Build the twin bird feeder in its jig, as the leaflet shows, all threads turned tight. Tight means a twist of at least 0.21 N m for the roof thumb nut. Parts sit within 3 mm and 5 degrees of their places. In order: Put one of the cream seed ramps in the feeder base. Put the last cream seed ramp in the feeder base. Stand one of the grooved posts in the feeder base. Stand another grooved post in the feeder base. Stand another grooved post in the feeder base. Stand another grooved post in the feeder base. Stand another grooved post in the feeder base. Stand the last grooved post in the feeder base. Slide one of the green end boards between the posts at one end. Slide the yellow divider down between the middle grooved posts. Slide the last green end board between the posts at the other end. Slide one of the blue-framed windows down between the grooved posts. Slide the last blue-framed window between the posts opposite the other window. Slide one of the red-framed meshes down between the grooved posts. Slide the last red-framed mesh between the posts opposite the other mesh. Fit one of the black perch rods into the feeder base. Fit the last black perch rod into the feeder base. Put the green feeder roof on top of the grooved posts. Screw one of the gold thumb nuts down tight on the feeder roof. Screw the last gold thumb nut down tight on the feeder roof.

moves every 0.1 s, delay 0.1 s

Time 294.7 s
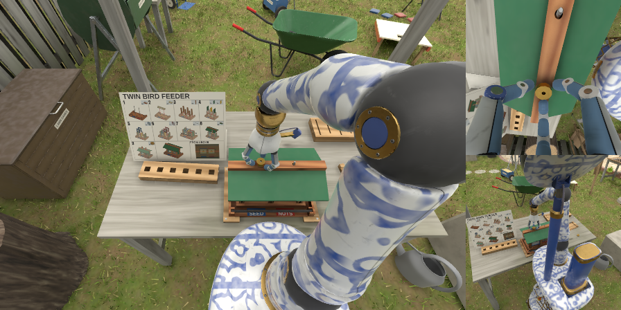C554 R522638345500600500474500403036t500474646i523513646m477513647e538529280 E500554

R500500500500485500500
R500500500500493500500
hold
hold
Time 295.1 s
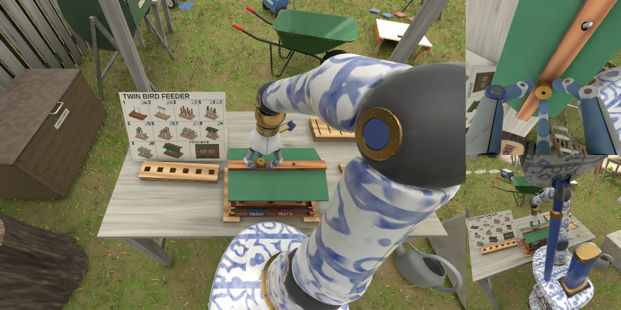C554 R522637345500600500501500400036t500474646i523513646m477513647e538529280 E500554

R500500500500501500500t500502501i498499501m503498500
R500500500500502500500t500504501i496498501m505497500
R500500500500504500500t500505500i496498500
R500500500500507500500t500506500i495497500m505497500
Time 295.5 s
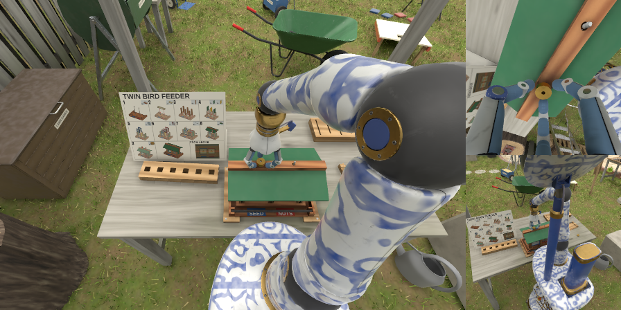C554 R522637345500600500500500400033t500476647i521512647m479512647e538529280 E500554

R500500500500519500500t500506500i495497500m505497500
R500500500500532500500t500501500i495497500m505497500
R500500500500544500500t500502499i498499499m502499499
R500500500500552500500t500507497i491497496m507495496
